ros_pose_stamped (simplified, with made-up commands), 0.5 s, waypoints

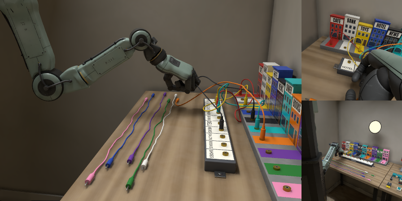R 611 -176 66, 31 26 -91, 69 -72 2, 10, tips 22 37 129, 23 78 131, 8 53 90, -13 49 79. Base. Camera 12 -1022 330, 46 84 -28, 88 -48 -1
pose: {position: {x: 0.6114, y: -0.1757, z: 0.0658}, orientation: {x: -0.907, y: -0.366, z: -0.196, w: 0.067}}
gripper: {position: 0.0098}
thumb: {thumb_x: 0.0223, thumb_y: 0.0367, thumb_z: 0.1287}
index: {index_x: 0.0231, index_y: 0.0784, index_z: 0.1308}
middle: {middle_x: 0.0078, middle_y: 0.0529, middle_z: 0.0901}
ring: {ring_x: -0.0134, ring_y: 0.0487, ring_z: 0.0793}
base: {forward: 0.0000, left: 0.0000, turn_left: 0.000}

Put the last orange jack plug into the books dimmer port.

pose: {position: {x: 0.6184, y: -0.1269, z: 0.0267}, orientation: {x: -0.897, y: -0.392, z: -0.190, w: 0.069}}
gripper: {position: 0.0084}
thumb: {thumb_x: 0.0216, thumb_y: 0.0364, thumb_z: 0.1284}
index: {index_x: 0.0238, index_y: 0.0754, index_z: 0.1301}
middle: {middle_x: 0.0076, middle_y: 0.0518, middle_z: 0.0888}
ring: {ring_x: -0.0133, ring_y: 0.0487, ring_z: 0.0795}
base: {forward: 0.0000, left: 0.0000, turn_left: -0.001}
